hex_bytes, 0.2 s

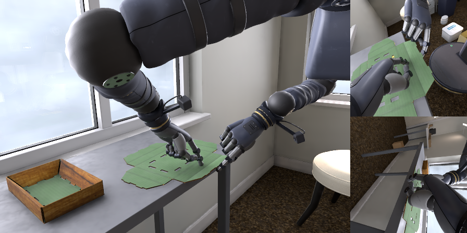R 137 321 731, -53 76 36, -62 -7 -78, 0, tips 33 78 95, 33 110 120, 5 40 64, -10 37 59, -22 38 55. L 12 318 657, 10 96 -26, -56 -16 -81, 0, tips 33 -78 94, 30 -113 120, 5 -40 64, -10 -37 59, -22 -38 54. Camera 1115, -1 25 97, 100 4 0

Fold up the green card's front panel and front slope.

7398117C87F6818803FFF80080080080080080080080080080080080080080080082280480480582F804FFF800800800803820802800800800800800800800800800
